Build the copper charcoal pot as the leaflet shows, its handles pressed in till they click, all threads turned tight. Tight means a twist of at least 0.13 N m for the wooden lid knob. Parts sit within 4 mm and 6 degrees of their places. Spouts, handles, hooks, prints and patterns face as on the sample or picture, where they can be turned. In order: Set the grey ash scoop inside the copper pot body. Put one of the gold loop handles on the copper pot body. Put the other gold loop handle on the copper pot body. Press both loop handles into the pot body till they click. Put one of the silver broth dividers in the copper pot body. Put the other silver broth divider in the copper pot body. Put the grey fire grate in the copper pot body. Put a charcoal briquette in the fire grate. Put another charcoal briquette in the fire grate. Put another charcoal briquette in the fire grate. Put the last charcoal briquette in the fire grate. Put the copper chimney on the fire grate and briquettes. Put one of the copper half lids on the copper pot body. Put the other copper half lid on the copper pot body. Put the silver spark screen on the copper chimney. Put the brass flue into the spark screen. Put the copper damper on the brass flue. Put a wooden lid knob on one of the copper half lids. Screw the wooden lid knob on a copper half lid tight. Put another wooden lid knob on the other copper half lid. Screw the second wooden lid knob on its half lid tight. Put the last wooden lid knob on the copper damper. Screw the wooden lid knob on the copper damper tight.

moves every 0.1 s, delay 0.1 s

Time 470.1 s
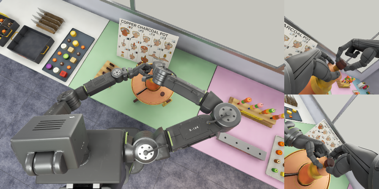C574 R513718341500600500506500600019t509523603i520554605m505555604r492536547l482535543e571658272 L511726342590504458458501409015t518479604i516440606m505463562r492466555l483467549e401717299

Rt511524491
hold
Rt504523492
hold
Rt501511497i499495499m500494498
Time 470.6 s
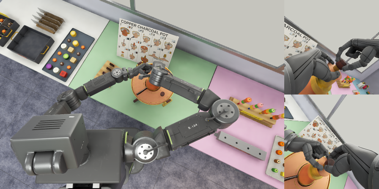C574 R513718341500600500512500599018t516524604i520553605m504555604r492536547l482535543e570658273 L511726342590504458457501409015t518479604i516440606m505463562r492466555l483467549e401717299

Rt500500499i500499500m500499500
R501498500500499500500t500499500i500501500m500501500
Rt500499500i500502500m500502500
R502498499500488500500t500499500i500502500m500502500
R501499499499470500500t500499500i500503500m500503500
R501500499499452500500t500497500i500503500
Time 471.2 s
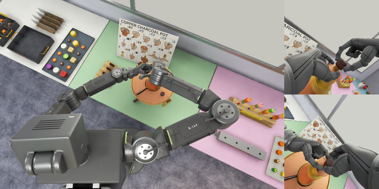C574 R513718341500600500509500600023t516521604i520555605m504557605r492536547l482535543e571658273 L511726342590504458458501409015t518479604i516440606m505463562r492466555l483467549e401717299

R501500500500442500500i500503500
R501499501501439501500i500501500
R500498501501438501500
R499498502502448502500
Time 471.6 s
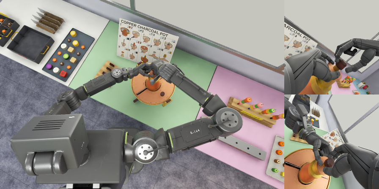C574 R514718341501600498453502588028t516518604i520559605m504559605r492536547l482535543e573660266 L511726342591504458458501409015t518479604i516440606m505463562r492466555l483467549e401717299

R499498502502467502500
R499499501t499500500i500501500m500501500r500499502l500499502
Rt498500500i500502500r500499503l500498503
R500500499500499500500t497500500m501502500r500498506l500498505
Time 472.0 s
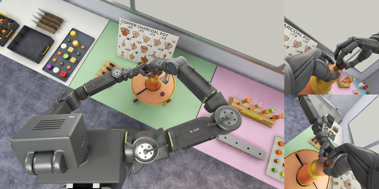C574 R514717341500600500419500559029t516518604i520558605m504559605r492536547l482535543e573660268 L511726342591504458458501409015t518479604i516440606m505463562r492466555l483467549e401717299

R500500500i500502500l500500503
R500500500r500500503l500500503
Rt499502500i500498500m500498500r500500503l501500503
Rt499504500i500496500m500496500l501499502
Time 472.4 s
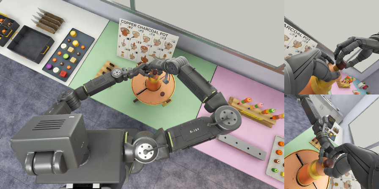C574 R514717341500600500418500558031t513518604i520561605m505561605r492534553l482533548e573660268 L511726342591504458458501409015t518479604i516440606m505463562r492466555l483467549e401717299

R499500499500501500500i500496500
Rt500504500i500496500m500496500
R499500500500502500500t500499500i500496500m500496500
R499501500i500495500m500496500
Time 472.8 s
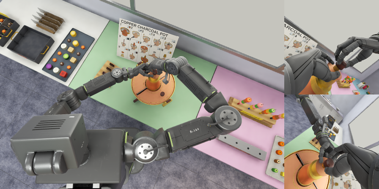C574 R514717341500600500419500558023t512521604i520556605m505557605r492534555l482533550e573660268 L511726342591504458458501409015t518479604i516440606m505463562r492466555l483467549e401717299

R499502500500505500500t501505499i499498499m500499499
R500502499500521499500t502518496i499494498m500495498r500500498l500500498e501497495
R500501499500536500500t503529490i498489496m499490495
R500499500500534500500t504530488i498487496m499488495r500500498l501500498
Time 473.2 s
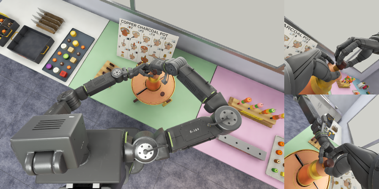C574 R514718341500600500423500564021t512521604i520554605m505555604r492534555l482533550e573660267 L511726342590504458458501409015t518479604i516440606m505463562r492466555l483467549e401717299

R499499501501522501500t506529488i497485495m499486494r500500498l501500498
Rm500485493r500500498
Rt509528488i498487495r500500498l500500498
Rt509529488m500485494r500500498l500500498
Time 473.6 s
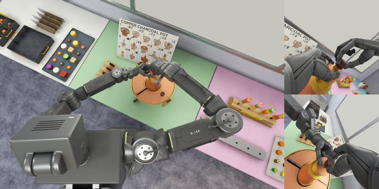C574 R513718341500600500445500584018t508524604i520553605m505555605r492534552l483533547e573660266 L511726342590504458458501409015t518478604i516439606m505463562r492466555l483467549e401716298

hold
Rt509529488r500500498l500501498
R500500500499506500500
R500500500499516500500
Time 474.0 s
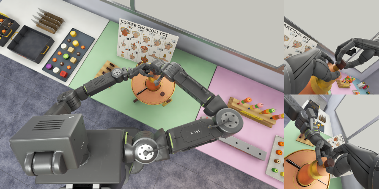C574 R513718341500600501446499584018t509524604i521552605m506555605r492534549l482533545e573660266 L511726342590504458458501409015t518478604i516439606m505463562r492466555l483467549e401716298

R500500500499520500500t509528488r500501498l500501499
R500500500500515500500
hold
Rt510528488i497490496m498484493r499501499l500501499
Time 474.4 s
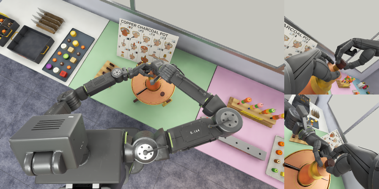C574 R513718341500600500461500592017t509524604i521551604m506556605r492535548l482534543e573660266 L511726342590504458457501410015t518478604i516439606m505463562r492466555l483467549e401716298

hold
Rt511527489
Rt509521492i498492497m500488495r500501500
R500499501500500500500t503507498i499497499m501496499r501500500 L498505500
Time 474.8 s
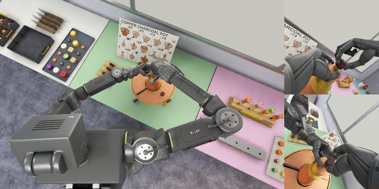C574 R513718341500600500462500593017t510524604i521552604m503555605r491535547l482535543e573660266 L511726342590504458457501410015t518478604i516439606m505463562r492466555l483467549e401716298

R500498501500498500500t499499500i500499500m501501500 L498503500
R500498501500496500500t499499500i499500500m501502500r500499500 L499501500
R501498501500494500500t499499500i500501500m501503500 L499500500
R501498500t499499500i500502500m500503500 L499500499
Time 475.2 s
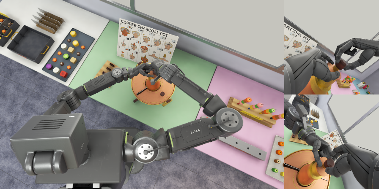C574 R514718342500600500459500591023t510521604i521554605m505557605r492535547l482535542e573660266 L512725343590505458458501409016t517479604i515440606m505463561r492466555l483467549e401716299

Rt500496500i500505500m500505500r500500501l500500501 L499500499
R501499499t502496500i499505500m500503500r500499503l500499503 L500500498
Rt503497500i498505500r500501504l501497504 L500500498
Rt503499500i499502500r500499505l500499503 L500496498
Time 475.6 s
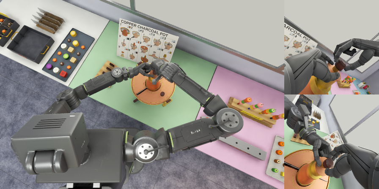C574 R514717342500600500457500590031t511517604i521560605m505561605r492534550l482534545e573660265 L512725343591505458458500409016t515480604i514440605m505463561r492466555l483467549e400715299

L500493498
Rt501501500r500499503l500500501 L500493498
R499499498l500500501
Rr500500502l500500501 Lt499502500i500499500m500500501r500500501l500500501
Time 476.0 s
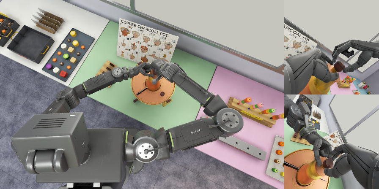C574 R514718342499600500457500590031t512517604i520561605m505561605r492534553l482533547e573660265 L512723343591505458458500409016t513480604i513440605m505463561r492466555l483467549e400715300

Rl500500501 Lm500500502
Rl501499503 Lm500500501
Lm500500501
Rl500500501
hold
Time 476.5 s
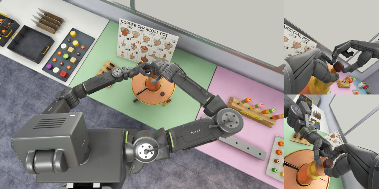C574 R514717342499600500457500590031t513518604i520561605m505561605r492534555l482533550e573660265 L512723342591505458458500409018t513482604i513439605m505463562r492466556l482467550e399714301

R498499498 L499499500
Rl500500501
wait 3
Rt500496500i500504500m500503500
R498499498500501499500 L498499499501500499500
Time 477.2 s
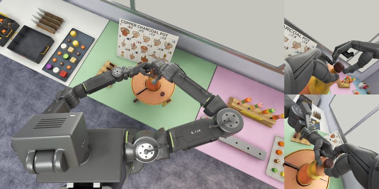C574 R514717342499600500457500590031t513518604i520561605m505561605r492534555l482533550e573660265 L512723343591505458458500409018t513482604i513439605m505463563r492466556l482467550e400714301

R498498498500500499500 L497499499
R499497498 L496499500500500500500
R499491499500499500500 L490499503
R499483499 L482498507
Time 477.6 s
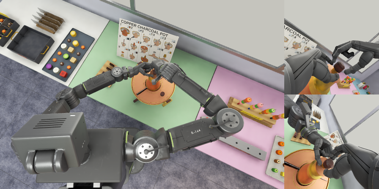C574 R514717341500600500457500590038t512514604i520565605m505564605r492534555l482533550e573660265 L511723343591505458458500409018t513482604i513439605m505463563r492466556l482467550e399714301

R499474499 L473498511
R501467499 L466496513
R513463499 L459491513
R527462499 L454483510
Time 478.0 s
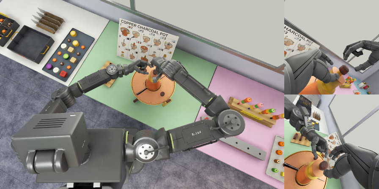C574 R515707342500600500457500590038t512514604i520565605m505564605r492534555l482533550e574659263 L501722347591505458458500409018t512482604i513439605m505463563r492466556l482467550e391714301

R540466499 L451472504
R545471498 L452464498
R541478498 L459464494
R532484498 L469469493
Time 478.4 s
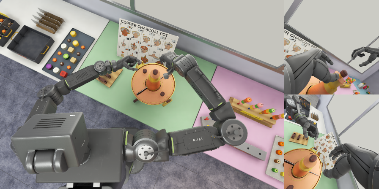C574 R529697342499600500457500590038t512514604i520565605m505564605r492534555l482533550e575661256 L486712348591505458458500409018t512482604i513439605m505463563r492466556l482467550e375708303

R520490499 L481480495
hold
hold
hold
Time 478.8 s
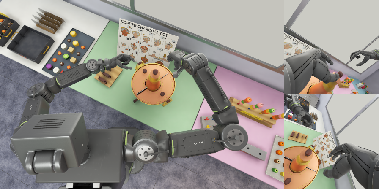C574 R534695342500600500456500590038t512514604i520565605m505564605r492534555l482533550e576661254 L482708347591505458458500409018t512482604i513439605m505463563r492466556l482467550e370705303

hold
hold
hold
hold
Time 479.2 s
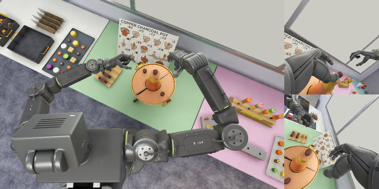C574 R534695342500600500457500590038t512514604i520565605m505564605r492534555l482533550e576661254 L482708347591505458458500409018t512482604i513439605m505463563r492466556l482467550e370705303

R498499499
hold
hold
hold
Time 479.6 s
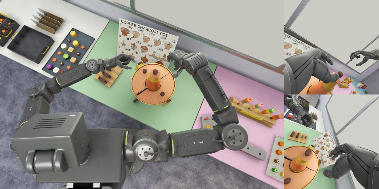C574 R534695342500600500457500590038t512514604i520565605m505564605r492534555l482533550e576661254 L482708347591505458458500409018t512482604i513439605m505463563r492466556l482467550e370705303

done
